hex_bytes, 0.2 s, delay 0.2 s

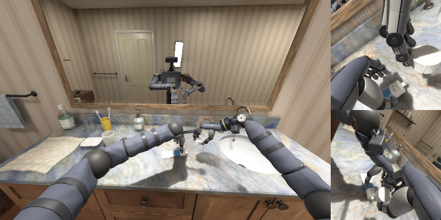R 181 386 468, -34 94 1, -79 -29 54, 28, tips 15 25 124, 22 68 126, 4 68 125, -12 62 122, -28 64 109. L 97 466 507, 14 99 -1, -13 1 -99, 56, tips 15 -12 124, 21 -82 126, 4 -82 125, -12 -83 122, -27 -85 110. Camera 1433, 0 41 91, 100 0 0

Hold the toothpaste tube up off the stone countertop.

800800800800800800DCB8008008007FB7E97F38008008008008008008008008007DD80D8CC7FC7FF80A8707FE7B08008018387FF80083F7F980183E800800834800
